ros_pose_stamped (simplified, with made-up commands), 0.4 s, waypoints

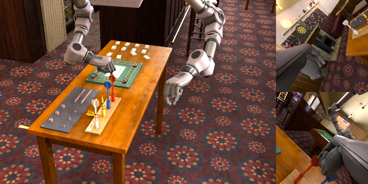R 84 -21 172, -5 40 -91, -12 90 41, 0, tips 21 44 80, 20 48 125, 5 44 74, -11 40 67, -27 38 60. L 350 301 213, 43 -6 -90, -55 78 -31, 12, tips 15 -33 124, 22 -61 125, 5 -60 125, -11 -40 66, -27 -38 59. Base. Camera 1472 305 940, -85 -11 -52, -15 99 2
right_pose: {position: {x: 0.0839, y: -0.0207, z: 0.1723}, orientation: {x: 0.067, y: -0.976, z: -0.208, w: 0.013}}
right_gripper: {position: 0.0000}
right_thumb: {thumb_x: 0.0214, thumb_y: 0.0440, thumb_z: 0.0803}
right_index: {index_x: 0.0205, index_y: 0.0479, index_z: 0.1248}
right_middle: {middle_x: 0.0050, middle_y: 0.0437, middle_z: 0.0742}
right_ring: {ring_x: -0.0113, ring_y: 0.0398, ring_z: 0.0666}
right_little: {little_x: -0.0270, little_y: 0.0376, little_z: 0.0599}
left_pose: {position: {x: 0.3503, y: 0.3011, z: 0.2128}, orientation: {x: -0.317, y: 0.922, z: -0.101, w: 0.196}}
left_gripper: {position: 0.0123}
left_thumb: {thumb_x: 0.0149, thumb_y: -0.0334, thumb_z: 0.1241}
left_index: {index_x: 0.0217, index_y: -0.0608, index_z: 0.1255}
left_middle: {middle_x: 0.0050, middle_y: -0.0605, middle_z: 0.1252}
left_ring: {ring_x: -0.0113, ring_y: -0.0401, ring_z: 0.0658}
left_little: {little_x: -0.0271, little_y: -0.0376, little_z: 0.0592}
base: {forward: 0.0000, left: 0.0000, turn_left: 0.000}

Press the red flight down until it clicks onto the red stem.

right_pose: {position: {x: 0.0802, y: -0.0176, z: 0.1730}, orientation: {x: 0.068, y: -0.977, z: -0.200, w: 0.014}}
right_thumb: {thumb_x: 0.0213, thumb_y: 0.0441, thumb_z: 0.0802}
right_index: {index_x: 0.0198, index_y: 0.0406, index_z: 0.1220}
right_middle: {middle_x: 0.0050, middle_y: 0.0437, middle_z: 0.0741}
right_ring: {ring_x: -0.0112, ring_y: 0.0395, ring_z: 0.0668}
right_little: {little_x: -0.0269, little_y: 0.0377, little_z: 0.0598}
left_pose: {position: {x: 0.3499, y: 0.3010, z: 0.2129}, orientation: {x: -0.317, y: 0.922, z: -0.101, w: 0.196}}
left_gripper: {position: 0.0124}
left_thumb: {thumb_x: 0.0150, thumb_y: -0.0332, thumb_z: 0.1241}
left_index: {index_x: 0.0213, index_y: -0.0600, index_z: 0.1255}
left_ring: {ring_x: -0.0115, ring_y: -0.0401, ring_z: 0.0659}
left_little: {little_x: -0.0274, little_y: -0.0380, little_z: 0.0595}
base: {forward: -0.0002, left: 0.0002, turn_left: 0.000}
